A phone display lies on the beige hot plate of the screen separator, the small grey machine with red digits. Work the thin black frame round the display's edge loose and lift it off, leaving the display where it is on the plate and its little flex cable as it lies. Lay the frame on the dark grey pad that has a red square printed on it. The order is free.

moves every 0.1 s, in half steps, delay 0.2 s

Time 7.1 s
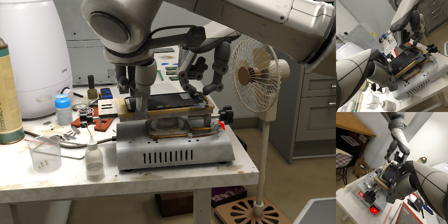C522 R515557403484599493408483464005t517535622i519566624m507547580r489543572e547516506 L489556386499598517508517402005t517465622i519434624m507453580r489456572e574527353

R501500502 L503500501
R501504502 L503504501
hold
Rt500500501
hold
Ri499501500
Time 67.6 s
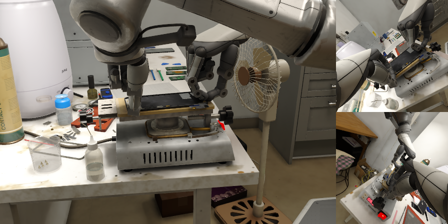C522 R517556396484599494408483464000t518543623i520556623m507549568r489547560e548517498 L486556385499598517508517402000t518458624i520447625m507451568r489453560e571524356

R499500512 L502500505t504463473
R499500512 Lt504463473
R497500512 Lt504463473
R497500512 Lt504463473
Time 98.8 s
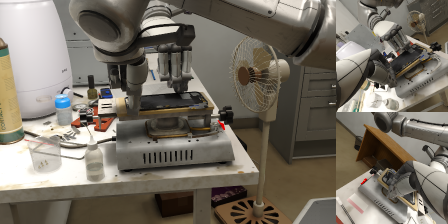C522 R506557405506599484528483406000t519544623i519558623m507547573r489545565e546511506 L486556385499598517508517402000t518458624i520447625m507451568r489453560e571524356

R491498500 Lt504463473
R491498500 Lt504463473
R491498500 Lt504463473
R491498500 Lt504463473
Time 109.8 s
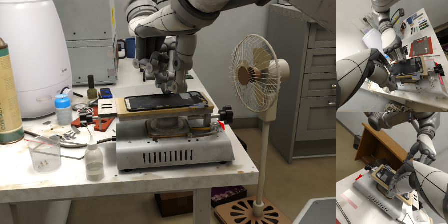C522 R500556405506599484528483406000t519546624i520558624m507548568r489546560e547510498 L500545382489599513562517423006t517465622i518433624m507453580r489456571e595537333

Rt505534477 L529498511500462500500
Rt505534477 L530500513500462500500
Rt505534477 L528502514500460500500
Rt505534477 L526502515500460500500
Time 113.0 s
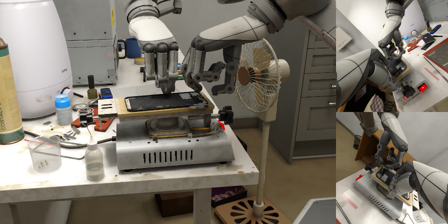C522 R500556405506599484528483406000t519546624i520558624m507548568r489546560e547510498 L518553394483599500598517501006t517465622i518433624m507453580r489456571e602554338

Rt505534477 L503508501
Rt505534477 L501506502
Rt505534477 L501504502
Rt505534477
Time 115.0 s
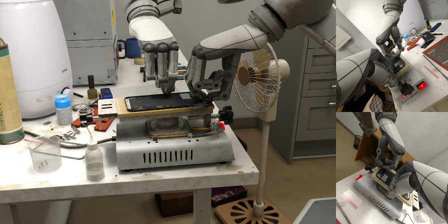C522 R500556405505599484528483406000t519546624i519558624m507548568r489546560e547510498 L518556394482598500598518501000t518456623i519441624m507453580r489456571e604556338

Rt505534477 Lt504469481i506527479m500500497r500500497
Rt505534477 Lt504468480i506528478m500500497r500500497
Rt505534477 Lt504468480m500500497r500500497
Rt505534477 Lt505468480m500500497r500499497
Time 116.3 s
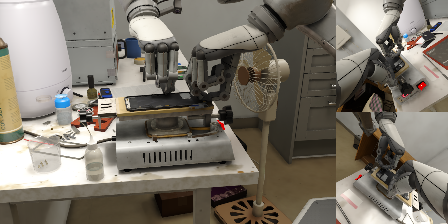C522 R500556405505599484528483406000t519546624i519557624m507549567r489547560e547510498 L518557394483598500598517502000t519456622i520443623m507451568r489453560e604556338

Rt505534477 Lt504468480
Rt505534477 Lt504468480
Rt505534477 Lt504468480
Rt505534477 Lt504468480
Rt505534477 Lt504468480
Rt505534477 Lt504468480
Rt505534477 Lt504468480
Rt505534477 Lt504468480
Rt505534477 Lt504468480
Rt505534477 Lt504468480
Rt505534477 Lt504468480
Rt505534477 Lt504468480
Rt504530481i507472478m500501499 Lt504468480
Rt503525486i506476483r500501499 Lt504468480
Rt502520490i504481488 Lt504468480
Rt501515493i503485491 Lt504468480
Rt501513494i503487492 Lt504468480
Rt501511495i502489494 Lt504468480
Rt500510495i502490494r500499500 Lt504468480
Rt501509496i502491495 Lt504468480
Ri501492496r500499501 Lt504468480
R501498502t501509496i501493496m500499501 Lt504468480
R496498502499502503500t501509496i501494497m500499502r500500502 Lt504468480
R494498501 Lt504468480
R491498500499502503500m500500502 Lt504468480
R489498500497502503500t501508497i501495498r500499501 Lt504468480
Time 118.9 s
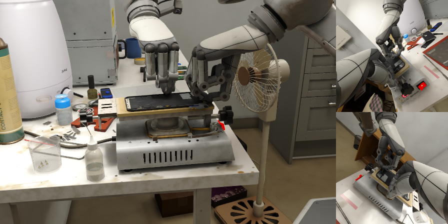C522 R500556404505599484528483406000t519545624i519557624m507548568r489546561e547511498 L518557394483598500598517502000t519456622i520442623m507451568r489453560e604556338

R489498500497502503500m500500502 Lt504468480
R489498500499504503500r500499501 Lt504468480
R491498500500504504500 Lt504468480
R491500500498502505500 Lt504468480
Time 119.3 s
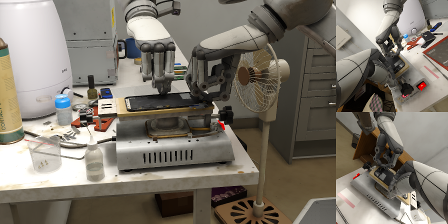C522 R498556404503598482527482405000t519545624i520557624m507548570r489546562e548511497 L518557394483598500598517502000t519456622i520443623m507451568r489453560e604556338

R492500501497502503500 Lt504468480
R490500502499502503500 Lt504468480
R489500500499504503500r500500501 Lt504468480
R489500500497504503500 Lt504468480
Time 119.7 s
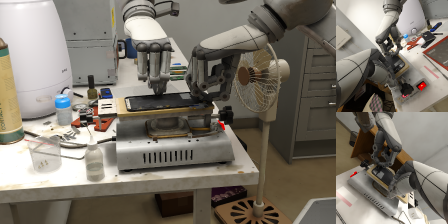C522 R496556404501598482526482405000t519545624i520557624m507548571r489545563e548511497 L518557394483598500598517502000t519456622i520442623m507451568r489453560e604556338

R490500502 Lt504468480
R492500501500502504500 Lt504468480
Lt504468480
Lt504468480
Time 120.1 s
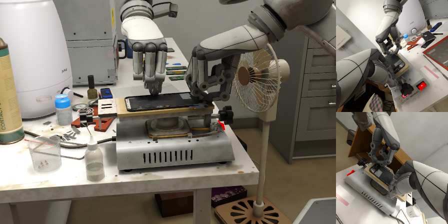C522 R493556403499598480524481405000t519545624i520557624m507548571r489545564e548511496 L518557394483598500598517502000t519456622i520442623m507451568r489453560e604556338

Lt504468480
Lt504468480
Lt504468480
Lt504468480
Lt504468480
Lt504468480
Lt504468480
Lt504468480
Lt504468480
Lt504468480
Lt504468480
R497500503 Lt504468480
R492500501499502503500 Lt503468480
R490500502 Lt503468480
R492500501499504503500 Lt503468480
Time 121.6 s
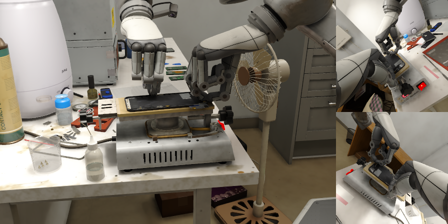C522 R493556403498598481524482405000t519545624i520557624m507548571r489545564e548510496 L518557394482598500598517502000t519456622i520442623m507451568r489453560e604556338

R491500500499504503500 Lt503468480
R491500500497504503500 Lt503468480
R491500500 Lt503468480
R492500501499502503500 Lt503468480
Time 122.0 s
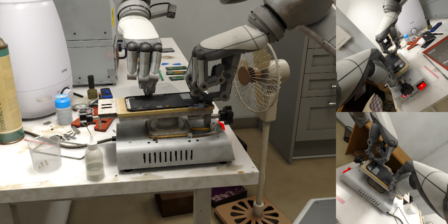C522 R490556403496598480522481404000t519545624i520557624m507548571r489545564e548510495 L518557394483598500598517502000t519456622i520443623m507451568r489453560e604556338

R492500501500502504500 Lt503468480
R492500501500504504500 Lt503468480
R492500501499504503500 Lt503468480
R492500501499504503500 Lt503468480
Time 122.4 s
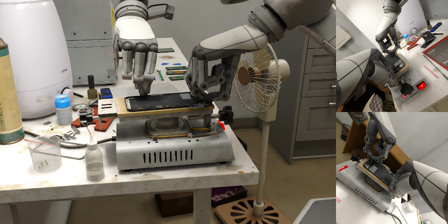C522 R488556402494598479521481404000t519545624i520557624m507548571r489545564e548510494 L518557394483598500598517502000t519456622i520442623m507451568r489453560e604556338

R491500500497504503500 Lt503468480
R491500500 Lt503468480
R494500501499502503500 Lt503468480
Lt503468480
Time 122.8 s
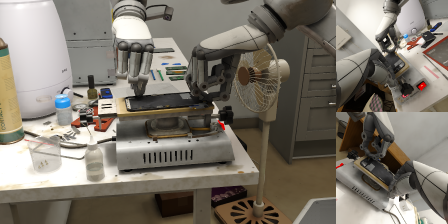C522 R486556402491597478518480404000t519545624i520557624m507548571r489545564e549510494 L518557394483598500598517502000t519456622i520443623m507451568r489453560e604556338

Lt503468480
Lt503468480
Lt503468480
R503502503t502515493i502488493m500499502r500500501 Lt503468480
Rt504525486i505478485 Lt503468480
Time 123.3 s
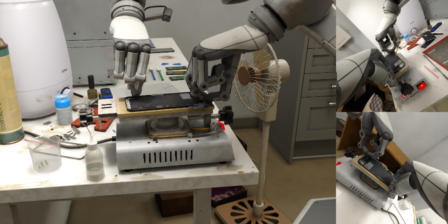C522 R485556402490597478518480404000t519545624i520557624m507548571r489545564e549510493 L518557394483598500598517502000t519456622i520442623m507451568r489453560e604556338

Rt505535477i507470476m500500499r500500499 Lt503468481
Rt505535477r500501497 Lt503468480
Rt505535477m500501497 Lt503468480
Rt505535476r500501498 Lt503468481
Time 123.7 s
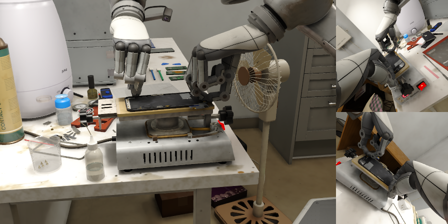C522 R485556402490597478518480404000t519546624i520557624m507547571r489545564e549510493 L518557394483598500598517502000t519456622i520442623m507451568r489453560e604556338

Rt505535476i507469475m500501498 Lt503468481
R503504501t505534476 Lt503468481
R503502501t505534477r500500499 Lt503468481
Rt505535477 Lt503468481
Rt505535477 Lt503468481
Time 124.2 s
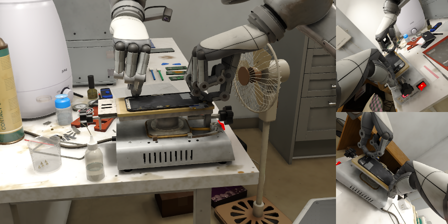C522 R485556402490597478518480404000t519546624i520557624m507549568r489546561e549510493 L518557394483598500598517502000t519455623i520442623m507451568r489453560e604556338

Rt505535477 Lt503468480
Rt505535477 Lt503468480
Rt505534477 Lt503468480
Rt505534477 Lt503468481
Rt504530481i506473480m500500499 Lt503468480
Rt504525486i505477485 Lt503468480
Rt503520489i504482489 Lt503468480
Rt502518491i503485491 Lt503468480
Rt502516492i503487492 Lt503468480
Rt502514493i502488493 Lt503468480
Rt502513494i502489494 Lt503468480
Rt502512494i502490495 Lt503468480
Rt502512495 Lt503468480
R505502502t502511495i502491496 Lt503468480
R508502503502498499500t502511495 Lt503468480
R512502503501496497500t501511495 Lt503468481
R517502503501496497500t501511495 L500504504t503468481
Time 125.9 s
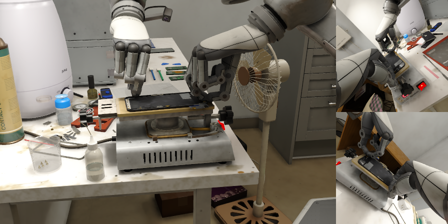C522 R485556402490597478518480404000t519545624i520557624m507549567r489546560e549510493 L518557394483598500598517502000t519455623i520442623m507451568r489453560e604556338

R517502503501496497500t502511495i501492496 Lt503468481
R517502503501496497500t502511495 Lt503468481
R517502503500496496500t502511496 Lt503468480
R517502503500496496500t501511495 Lt503468480
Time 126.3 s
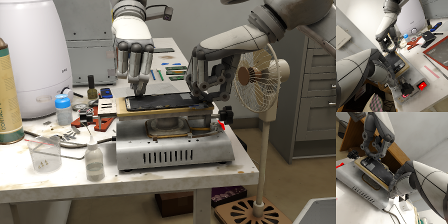C522 R486556402492597479520481404000t519545624i520557624m507549567r489546560e548510494 L518557394482598500598518502000t519455623i520443623m507451568r489453560e604556338

R517502503501496497500t501511495 Lt503468481
R517502503503496497500t501511495 Lt503468481
R512502503t501511495 Lt502468481
R510502502t501511495 Lt502468481
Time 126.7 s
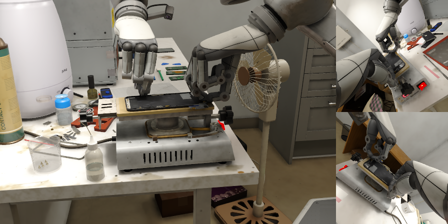C522 R489556403494598479522481404000t519545624i520557624m507549567r489546560e548511495 L518557394482598500598518502000t519455623i520443623m507451568r489453560e604556338

Rt501511495 Lt502468481
Rt501511495 Lt502468481
Rt501511495 Lt502468481
Rt501511495 Lt502468481
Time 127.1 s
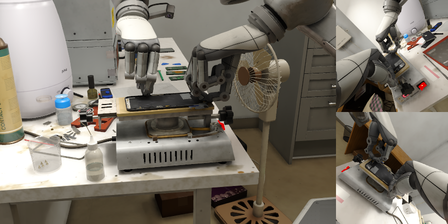C522 R490556403495598480522482404000t519545624i520557624m507549567r489546560e548511495 L518557394482598500598518502000t519455622i520443623m507451568r489453560e604556338

Rt501511495 Lt502468481
Rt501511495 Lt502468481
Rt501511495 Lt502468481
Rt501511495 Lt502468481
Rt501511495 Lt502468480
Rt501511495 Lt502468480
Rt501511495 Lt502468481
Rt501511495 Lt502468481
R508502503t501511495 Lt502468481
R512502503499498498500t501511495 Lt502468480
R515502504501496497500t501511496 Lt502468480
R517502503501496497500 Lt502468481
R517502503501496497500 Lt502468481
R515502504500496496500t501511495 Lt502468481
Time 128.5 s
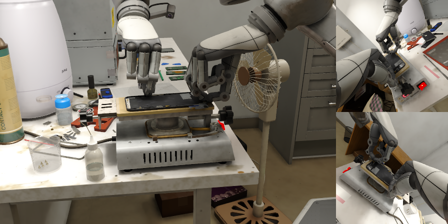C522 R491556403497598480523482404000t519545624i520557624m507549567r489546560e548511495 L518557394483598500598517502000t519455622i520443623m507451568r489453560e604556338

R515502504500496496500t501511495 Lt502468480
R517502503501496497500t501511495 Lt502468480
R517502503501496497500t501511495 Lt502468481
R517502503501496497500t501511495 Lt502468481
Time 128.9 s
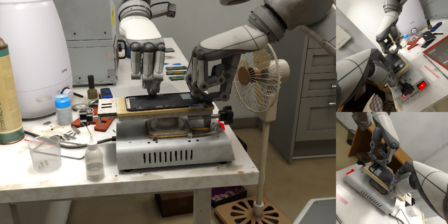C522 R493556403499598481525481405000t519545624i520557624m507549567r489546560e548511495 L518557394482598500598518502000t519455622i520443623m507451568r489453560e604556338

R515502504t501511495 Lt502468481
R511502504501498497500t501511495 Lt502468480
Rt501510495 Lt502468480
Lt502468481
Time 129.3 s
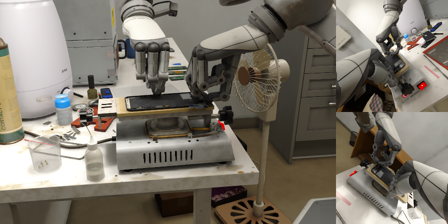C522 R495556404501598481527482405000t519545624i520557624m507549567r489546560e548511497 L518557394482598500598518502000t519455623i520443623m507451568r489453560e604556338

Lt502468481
Rt502518491i503484491m500499502r500500502 Lt502468481
Rt504528483i505475482m500499503r500499502 Lt502468480
Rt505535477i507470475m500500502r500500501 Lt502468480
R505500502t505535477m500501500r500500499 Lt502468480
Rt505535477i507469475m500501499 Lt502468481
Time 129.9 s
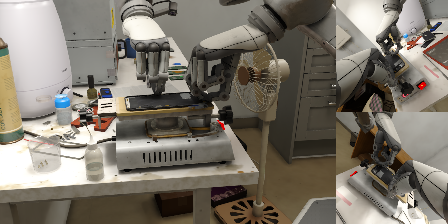C522 R495556404502598482527482405000t519545624i519558624m507548569r489546562e548511496 L518557394482598500598518502000t519455622i520443623m507451568r489453560e604556338

Rt505534477m500500499 Lt502468481
R505502502t505534477 Lt502468480
Rt505534477m500500499 Lt502468480
Rt505534477 Lt502468480i507528477
R505500502t505534477 Lt502468480
Rt505534477 Lt502468481
Rt505534477 Lt502468481
Rt505534477 Lt502468481
Rt505534477 Lt502468480
Rt505534477 Lt502468480
Rt505534477 Lt500483492i503516490
Rt505534477r500501499 Lt500500501i500501500
Rt505534477 Lt500501500i500499500
Rt505534477
Rt505534477 Lt500501499i500498500
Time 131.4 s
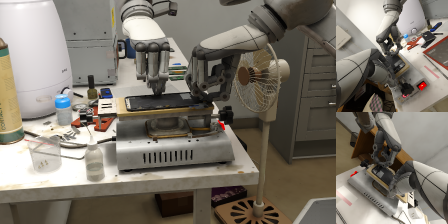C522 R495556404502598482527482405000t519546624i520558625m507549568r489547560e548511496 L518557394482598500598518501000t519456623i520443623m507451568r489453560e604556338

Rt505534477 Lt500502500
Rt505534477 Lt499506500i499493501m500500501
Rt505534477 Lt498509501i498490502m500501506r500502505
Rt505534477 Lt499510501i498489502m500502508r500503507
Rt505534477 Lt498508501i498492502m500501508r500503507
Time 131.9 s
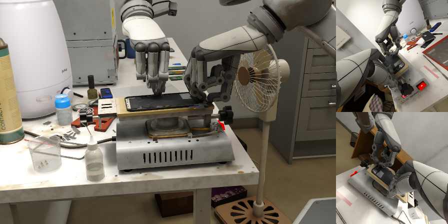C522 R495556404502598482527482405000t519546624i520558625m507549568r489547560e548511496 L518557394483598500598517501000t518459621i519439622m507452569r489453560e604556338

Rt505534477 Lt499507501i499495501m500502504r500501506
Rt505534477 Lm500500502
Rt505534477 Lt500498500i499498501m500500502
Rt505534477 Lt500496500i499499501r500500501
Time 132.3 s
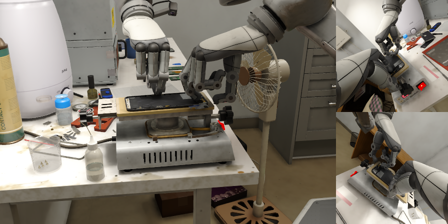C522 R495556404502598482527482405000t519546624i520558625m507549568r489547560e548511496 L518557394483598500598517501009t517468622i518431623m507454577r489457569e604556338

Rt505534477 Lm500499502
Rt505534477 Li499500502
Rt505534477 L503500501t500499500
Rt505534477i508468474 L505500502i499501502
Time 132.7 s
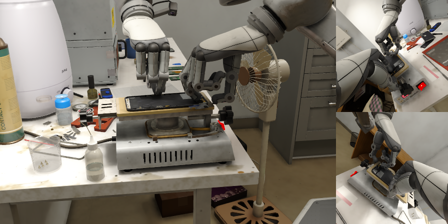C522 R495556404502598482527482405000t519546624i520558625m507549568r489547560e548511496 L518557394482598500598518501007t517465622i518431623m507453579r489457571e604556338

Rt505534477 L507502501i500501501
Rt505534477 L507504501i500502500
Rt505534477 L508504503i500504499
Rt505534477
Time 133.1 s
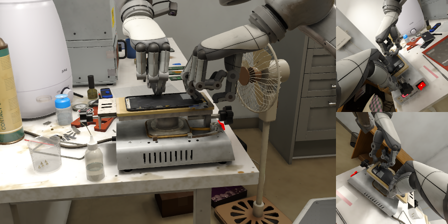C522 R495556404502598482527482405000t519546624i519558625m507549568r489547560e548511496 L518556394482598500598518501007t517464622i518430625m507453580r489457571e604556338

Rt505534477 Li500505499
Rt505534477
Rt505534477 Li500505499
Rt505534477
Rt505534477 Li500505499
Rt505534477 L506502504
Rt505534477 L508502503i500504499
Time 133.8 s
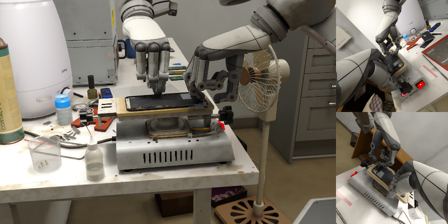C522 R495556404502598482527482405000t519546624i519558624m507549568r489547560e548511496 L519557394482598500598518501005t517464622i518433624m507453580r489457571e604556338

Rt505534477 L510502502
Rt505534477 L511502504i500502499
Rt505534477 L511502504i500502499
R505500502t505534477i508469474
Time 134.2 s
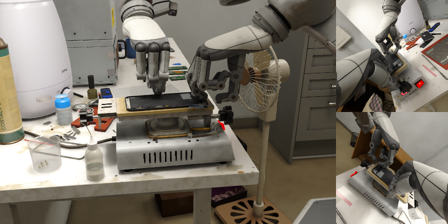C522 R495556404502598482527482405000t519546624i519558624m507549568r489547560e548511496 L520557394482598500598518501005t517464622i518434624m507453580r489457571e605557338

Rt504534477 L508502503
Rt504534477 Li501506498
Rt504534477
Rt504534477 Li501508498
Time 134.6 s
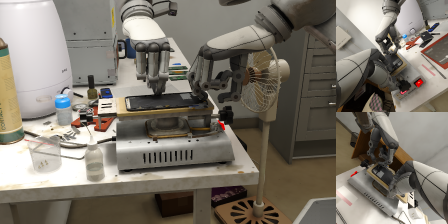C522 R495556404502598482527482405000t519546624i519558624m507549568r489547560e548511496 L521557395482598500598518501006t517464622i518431624m507453580r489457571e605557337

Rt504534477
Rt504534477 L502502505i501509497
Rt504534477 L502502510
Rt504534477 L503502512i501509497
Rt504534477 L504502514i501509497
Rt504534477 L503502516i501510497
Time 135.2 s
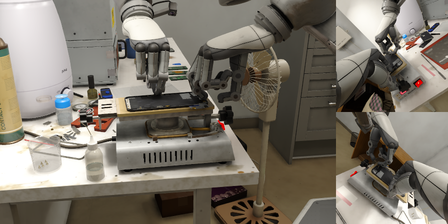C522 R495556404502598482527482405000t519546624i519558624m507549568r489547560e548511496 L521557395482598500598518501006t517464622i518432624m507453580r489457571e605557338

R508500503t504534477 L504502518
Rt504534477 L504502518i502510497
Rt504534477 L504502518i502510496
Rt504534477 L505502515
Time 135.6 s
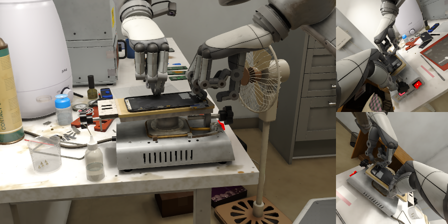C522 R495556404502598482527482405000t519546624i519558624m507549568r489547560e548511496 L520557397482598500598518502006t517464622i518432624m507453580r489457571e603557339

Rt504534477
Rt504534477
Rt504534477
Rt504534477 Li502511496
Rt504534477 L506502513i502511495
Rt504534477 L505502515
Rt504534477 L504502518
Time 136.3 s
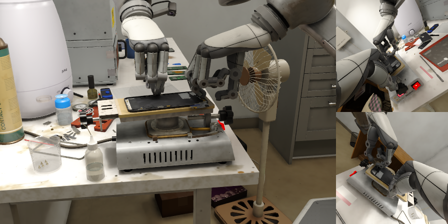C522 R495556404502598482527482405000t519546624i519558624m507549568r489547560e548511496 L520557398482598500598518502006t517464622i518432624m507453580r489457571e602557340

Rt504534478 L505502520
Rt504534478 L506502519i502512495
Rt504534478 L506502519
Rt504534477
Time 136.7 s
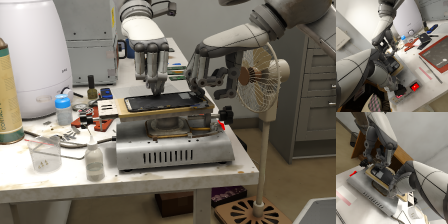C522 R495556404502598482527482405000t519546624i519558624m507549568r489547560e548511496 L520557399482598500598518502006t517464622i518433624m507453580r489457571e601557341

Rt504534477 Li502513494
Rt504534477
Rt504534478
Rt504534478
Rt504534478 L506502508
Rt504534478 L505502506i503514494
Rt504534478 L504500505i503514494
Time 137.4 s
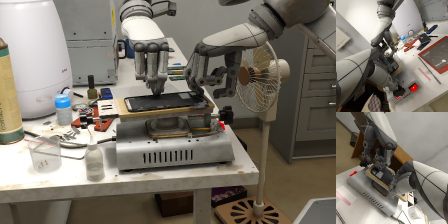C522 R495556404502598482527482405000t519546624i519558624m507549568r489547560e548511496 L519557400482598500598518502006t517464622i518432624m507453580r489457571e600558342

Rt504534478 L503496503
Rt504534478i508468474 L504492498i502513494
Rt504534478 L504490494
Rt504534477 L505490496
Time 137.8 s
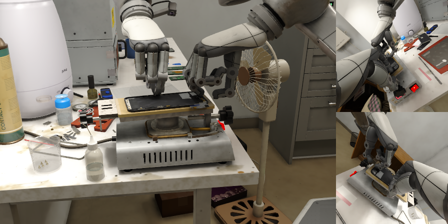C522 R495556404502598482527482405000t519546624i519558624m507549568r489547560e548511496 L519557400483598500598517502005t517464622i519434624m507453580r489457571e600557342

Rt504534477 L505492498i502510494
R505500502t504534477 Li499495503
Rt504534477 Li498490505
Rt504534477
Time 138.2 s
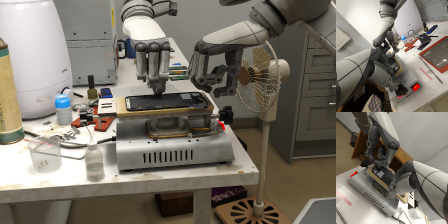C522 R495556404502598482527482405000t519546624i519558625m507549568r489547560e548511496 L520555399483598500598517501000t517464622i521445618m507453580r489457571e601557340

Rt504534477 Li499495502
Rt504534477i508468473 L498496505
Rt504534477 L486496513
Rt504534477 L481496517
